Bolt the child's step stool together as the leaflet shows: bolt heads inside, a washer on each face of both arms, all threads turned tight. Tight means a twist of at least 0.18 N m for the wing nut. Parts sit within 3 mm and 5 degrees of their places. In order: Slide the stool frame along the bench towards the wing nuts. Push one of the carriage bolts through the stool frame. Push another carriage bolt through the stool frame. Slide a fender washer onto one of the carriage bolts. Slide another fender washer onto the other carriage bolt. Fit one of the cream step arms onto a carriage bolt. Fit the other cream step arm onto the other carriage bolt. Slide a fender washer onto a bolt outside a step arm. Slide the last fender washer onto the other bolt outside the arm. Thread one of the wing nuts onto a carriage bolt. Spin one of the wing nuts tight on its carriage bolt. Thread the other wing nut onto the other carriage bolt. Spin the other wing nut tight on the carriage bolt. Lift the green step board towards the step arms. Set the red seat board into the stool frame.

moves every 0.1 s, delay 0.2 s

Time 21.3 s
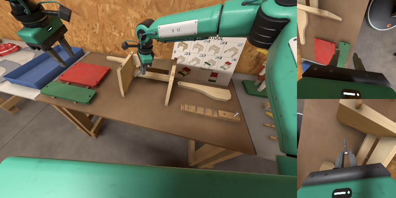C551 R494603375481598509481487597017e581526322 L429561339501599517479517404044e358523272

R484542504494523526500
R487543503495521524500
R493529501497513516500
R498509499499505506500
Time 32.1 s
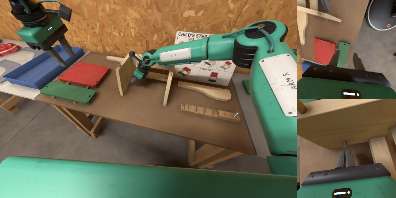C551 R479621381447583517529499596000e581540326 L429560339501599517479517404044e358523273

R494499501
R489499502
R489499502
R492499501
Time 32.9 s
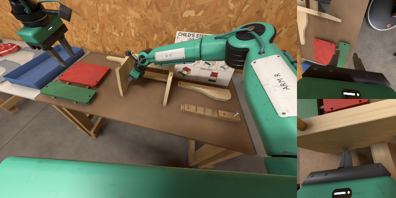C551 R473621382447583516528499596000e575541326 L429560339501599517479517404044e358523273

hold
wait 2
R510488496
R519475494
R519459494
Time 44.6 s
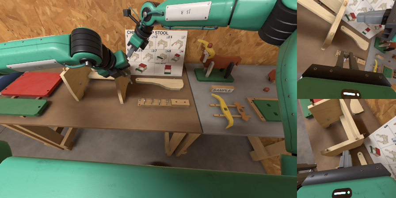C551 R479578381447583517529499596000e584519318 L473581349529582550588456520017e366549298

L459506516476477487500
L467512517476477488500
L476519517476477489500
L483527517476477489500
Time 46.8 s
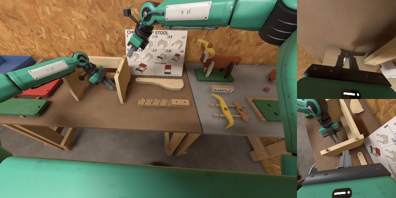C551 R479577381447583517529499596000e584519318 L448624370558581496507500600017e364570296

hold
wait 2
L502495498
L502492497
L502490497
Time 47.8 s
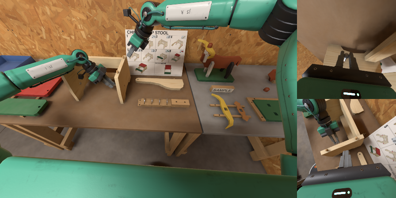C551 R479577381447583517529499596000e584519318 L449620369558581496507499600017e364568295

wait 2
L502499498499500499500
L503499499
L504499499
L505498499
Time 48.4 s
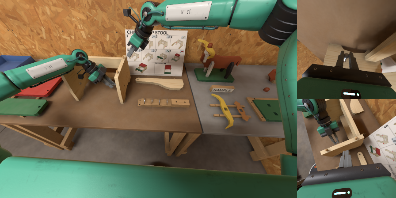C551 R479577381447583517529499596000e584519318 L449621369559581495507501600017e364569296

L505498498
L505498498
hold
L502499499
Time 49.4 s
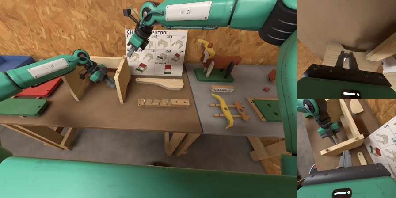C551 R479577381447583517529499596000e584519318 L451620369559580495507500600017e365569297

L519498498
L513498498
L505498498500500500513
L501499499
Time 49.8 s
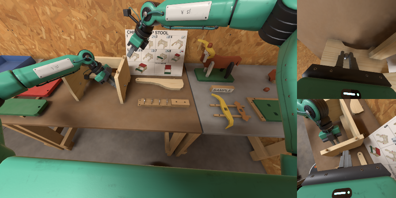C551 R479577381447583517529499596000e584519318 L459620368559581495507501600017e367569300

hold
L501499499
L500499499
L494498499
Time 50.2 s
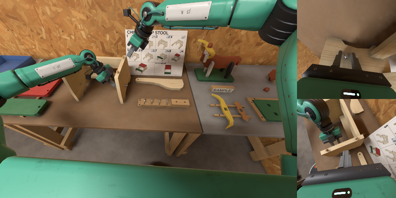C551 R479577381447583517529499596000e584519318 L459620368559581495507501600030e367569300

L488498500
L486498500
L487498500
L492498500
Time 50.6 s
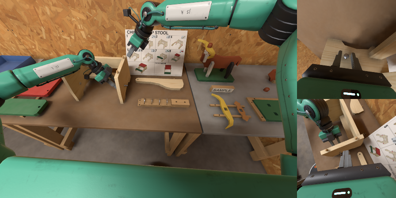C551 R479577381447583517529499596000e584519318 L456620369559581495507501600030e366569298

hold
hold
L501499499500500500470
hold
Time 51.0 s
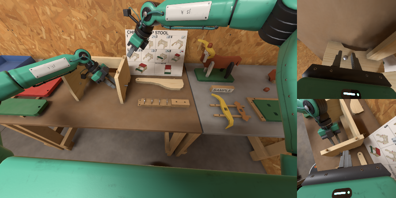C551 R479577381447583517529499596000e584519318 L453620369559580495507501600030e365569297

hold
hold
L502499499
L508499498
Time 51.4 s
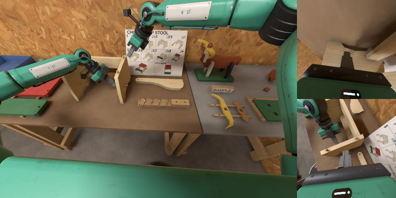C551 R479577381447583517529499596000e584519318 L453620369559580495507501600000e365569297

L513499498
L513498498
L510498498
L509499498
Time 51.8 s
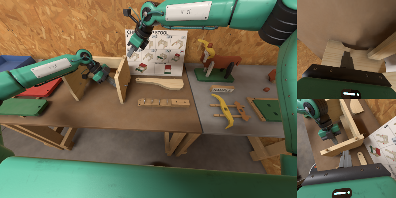C551 R479577381447583517529499596000e584519318 L456620369559580495507501600000e366569299

L508499498
hold
hold
hold
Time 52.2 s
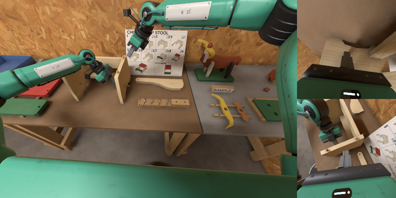C551 R479577381447583517529499596000e584519318 L459620368559580495507501600000e367569300

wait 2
R522495488501500499500 L488493500
R544492478501500497500 L476485502501502501510
R557489473502500497500 L473469502506512504507
R555490473501500497500 L480456503510523506504e505479508
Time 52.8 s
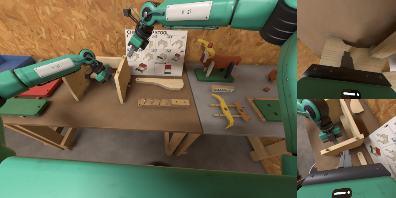C551 R485577378448583517529498596000e593515314 L456619368559580495507501600000e366568297

R555491476500501496500 L487452504513529508500e510477513
R555492477500501496500 L495455504515530510504
R556492476500501496500 L502458502516530510500
R556491475500501496500 L507460500517530510504
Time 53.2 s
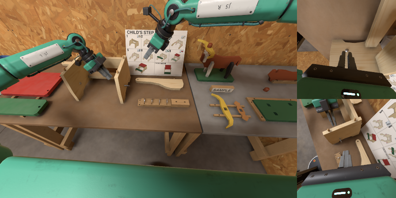C551 R507573368452586519529495595000e611510304 L447602370549587490539488591013e368560301

R556491475500501496500 L512464498517530510500
R556492476500501496500 L516469497517529509504
R556492476500501496500 L520474496517530509500
R555491476500501496500 L523479494516530508505
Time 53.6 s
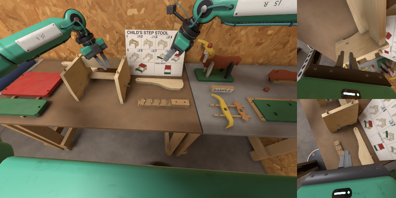C551 R529570358456588520531494595000e629510290 L450587371532595495576478562021e373552307

R555491476500502496500 L526485492515531508500
R554491476501502496500 L528492490513531508504
R554491476501502495500e530513459 L530498489511532508500e518492515
R555490475501502495500e527515459 L531503488509533508504e520494514
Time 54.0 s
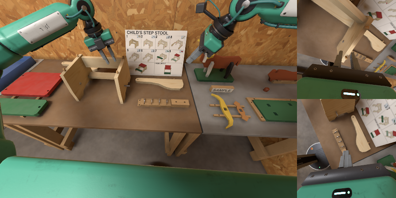C551 R552567349461590521532491594000e644514273 L460579369520598505596479517030e379548312

R554489474501502495500e526518459 L532509486507533508500e522497516
R554489473501502495500e524523460 L532514485505534508504
R553488473501502495500e522526461 L532519485502534509500
R548489474501502495500e519530467 L531523485500533510504
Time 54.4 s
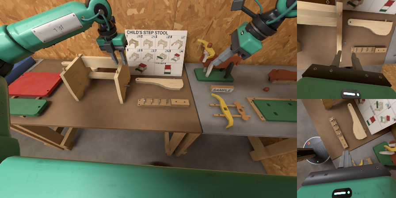C551 R577563337468592525535487593000e656522255 L475582363511599510593494463038e388546318

R531492483 L530526485499533511500
L528529485497533511500
R500498500500500499500 L525531485496533511500
L523533486495532512500
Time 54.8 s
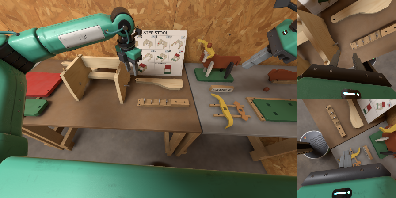C551 R590560331472592526536485592000e661531246 L486591358500600506569505428042e401548326

L523535486494532514500
L522537486493531514500
L518542487492530515500e543511511
L513543489492528514500e542502508
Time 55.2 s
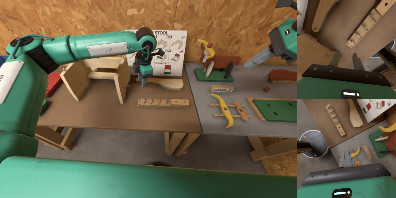C551 R590560331473593526535484592000e661531246 L497606353483599502528506404042e418552332

L507528493495518509500e527496504
Le510495501
hold
hold
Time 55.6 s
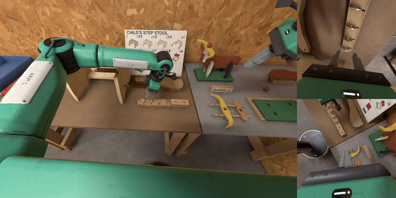C551 R590560331473593526535485592000e661531246 L501620349467594501495499400042e429552334

hold
hold
L499500499
hold
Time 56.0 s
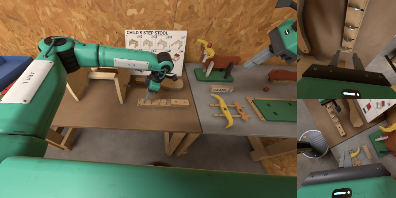C551 R590560331473593526535485592000e661531246 L501620350468595501495499400042e429552334

L498500499
R497499498 L497500499
hold
hold
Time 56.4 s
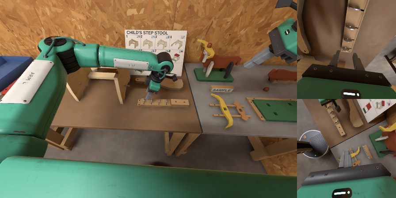C551 R590560331473593526535485592000e661531246 L501621349468595501495499400042e429552334

hold
L496511499
L493522499
L492526499
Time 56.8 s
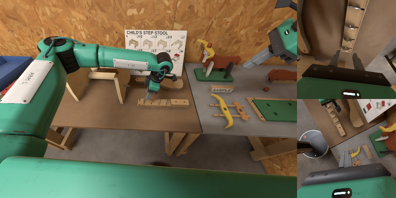C551 R590560331473593526535485592000e661531246 L500622349468595501495499400042e428553335

L494521499
L495515499501501499500
R499498499 L496510499
hold
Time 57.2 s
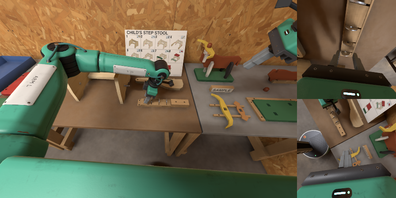C551 R590560331473593526535485592000e661531246 L498631349468595501495499400042e427558334

L498501500
L499500500500499500460
L499500500500499500460
L499500499500500500463
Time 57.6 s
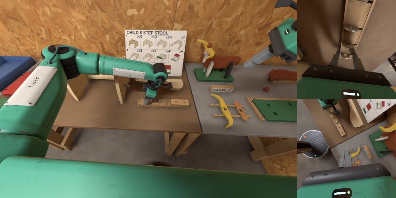C551 R590560331473593526535485592000e661530246 L498633349468595501494500400042e426559334

hold
hold
hold
L499487499
L498473499500499500500
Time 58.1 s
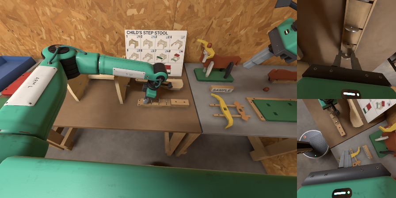C551 R590560331473593526535485592000e661530246 L498633349468595501495500400029e426559334

L493456500498495498500
R499499498 L487448499496490497500
L478444501495484494500
L471446502495478493500
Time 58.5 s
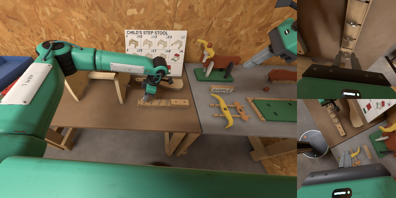C551 R590560331473593526535485592000e661530246 L496620350470595498500498400029e421551333

L464449503495474492500
L461452504496473492500
L458454505498472492500
L455458506499472492500e453487474
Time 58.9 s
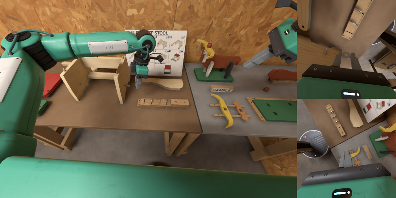C551 R590560331473593526535485592000e661531246 L484598351483597484531490405029e404545326

L453461507500471493500
L451464508501471494500
L448468508502470495500
L446471509502469495500
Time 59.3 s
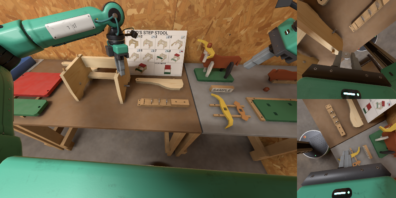C551 R590560331473593526535485592000e661531246 L466581353502598480565484426029e384540314

L444475510503468496500
L443478511503468497500
L441483512504467497500e470499465
L440489512504467498500e474502468
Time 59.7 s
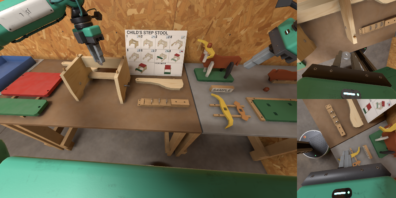C551 R590560331473593526535485592000e661531246 L443569358517598488590480461029e368540300

L439495512503466499500e477506470
L439502512502465500500e481508474
L439509513501464500500
L441516512500465501500
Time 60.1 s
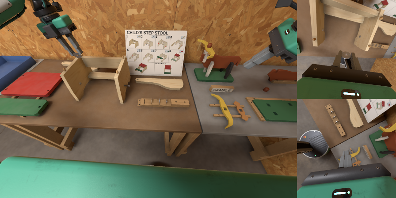C551 R590560331473593526535484592000e662531246 L418566363522597502597478508029e358542286

L444524511499466501500
L448531511497466500500
L454539510495467499500
L459546509494468499500
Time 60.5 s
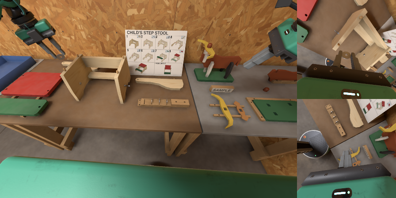C551 R590560331473593526535484592000e662531246 L391576369518598512578479559029e353548278

L466551508493470498500e499510501
L473555507491472496500e501509503
L482557506490475494500
L490559505489476493500
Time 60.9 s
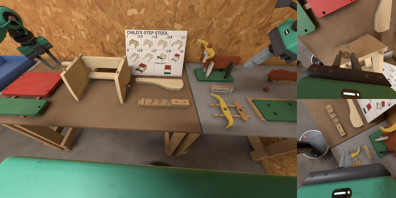C551 R590560331473593526535484592000e662531246 L377594372517598509548484586029e352552277

L501560503488478490500
L509555502488480489500
L509534501493488492500
hold
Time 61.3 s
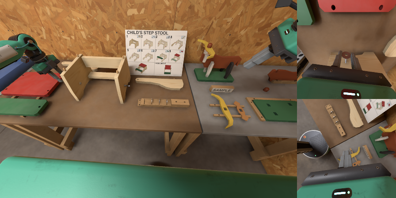C551 R590560331473593526535484592000e662531246 L374619374527596500515496599029e355559283

hold
hold
hold
hold
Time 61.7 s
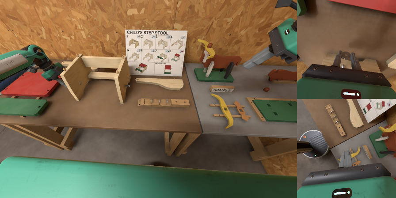C551 R590560331473593526535484592000e662531246 L376625375532595498507499600029e355560284

hold
hold
L501498499
L502498499
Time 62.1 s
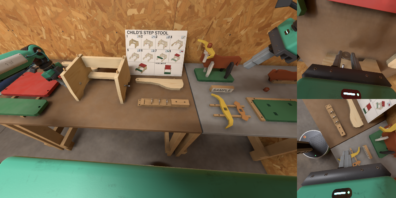C551 R590560331473593526535485592000e662531246 L376625375532595498508499600029e355560284

L502498499
hold
hold
L503495498
L506490497
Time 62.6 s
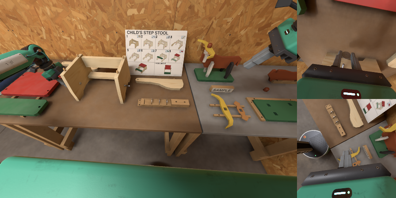C551 R590560331473593526535484592000e662531246 L376625375532595498508499600029e355560284

L507488497
L507488496
L507489496
L507490497
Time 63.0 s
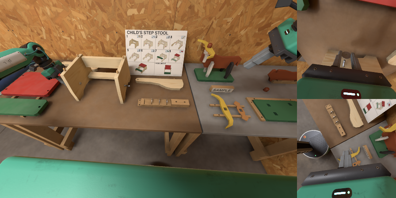C551 R590560331473593526535484592000e662531246 L379620374532595498508499600029e354559283

L505493498
hold
hold
hold
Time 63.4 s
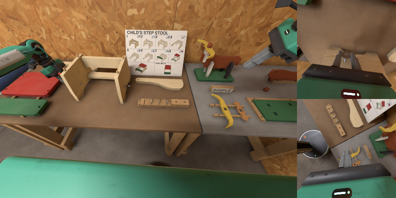C551 R590560331473593526535484592000e662531246 L381618373532595498508499600029e354558282

hold
L501500499
L503501500
L504501500
L504501499
L503501499
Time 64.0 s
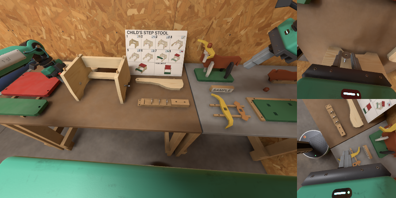C551 R590560331473593526535484592000e662531246 L382619374532595498508500600029e354559283

L503502499
L503502499
L503501499
L502501499
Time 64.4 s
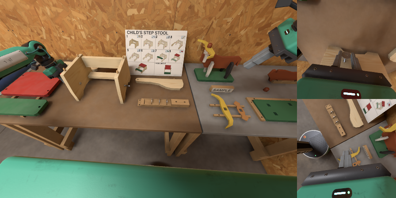C551 R590560331473593526535484592000e662531246 L383620374532595498508499600029e354559283

L502502499
hold
hold
hold
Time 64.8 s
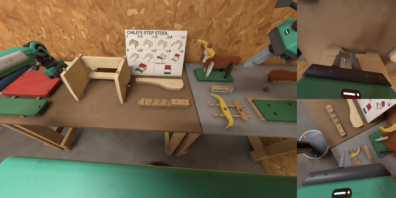C551 R590560331473593526535484592000e662531246 L383620374532595498508499600029e354559283

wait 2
L500500499
L501498499e502496503
L505498498
L510498498
hold
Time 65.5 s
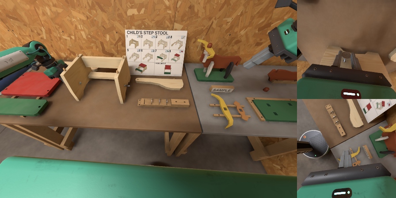C551 R590560331473593526535485592000e662531246 L384620374532595498508500600029e355558283

L503499498500500500515
hold
L500499499
hold
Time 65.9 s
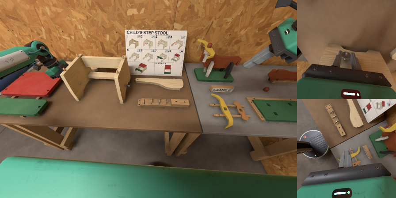C551 R590560331473593526535484592000e662530246 L386620373532595498508500600044e355558283

hold
hold
R476509501496494510510 L495489499
R452520504492488520514 L489479500
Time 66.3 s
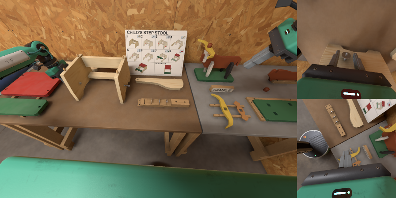C551 R590560331473593526535484592000e662530246 L386620373532595498508500600044e355558283

R443527508491487522500 L480471501
R446529511492488519507e489497537 L476471502
R449531512494490514500 L483480500
R451533512495491510507
